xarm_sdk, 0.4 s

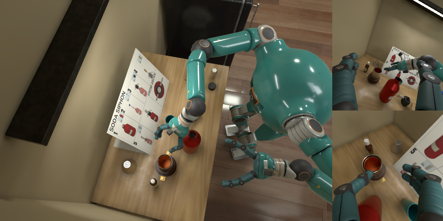R 625 179 1006, 58 29 -76, 55 -83 10, 65, tips 0 -41 145, 12 41 147, -12 40 147. L 422 329 1175, 96 -28 -7, -23 -90 38, 126, tips 0 75 145, 12 -74 147, -12 -74 147. Base. Camera 616 454 2028, -2 -38 -92, -99 15 -5
right.set_servo_cartesian([625.1, 179.0, 1006.4, 172.3, -40.1, 38.4])
right.set_gripper_position(437)
right.move_thumb(0.0, -41.3, 145.5)
right.move_index(11.5, 40.9, 147.0)
right.move_middle(-11.5, 40.3, 146.6)
left.set_servo_cartesian([421.5, 329.5, 1174.8, 100.4, -67.2, 64.4])
left.set_gripper_position(850)
left.move_thumb(0.0, 75.2, 145.4)
left.move_index(11.5, -74.1, 146.5)
left.move_middle(-11.5, -74.1, 146.5)
base.move(0.0, 0.0, 0.0)

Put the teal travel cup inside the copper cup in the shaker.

right.set_servo_cartesian([603.5, 82.1, 999.9, 172.3, -37.9, 23.6])
right.set_gripper_position(439)
right.move_thumb(0.0, -41.0, 145.5)
right.move_index(11.5, 40.8, 147.0)
right.move_middle(-11.5, 40.7, 146.7)
left.set_servo_cartesian([421.6, 329.4, 1174.7, 100.5, -67.3, 64.3])
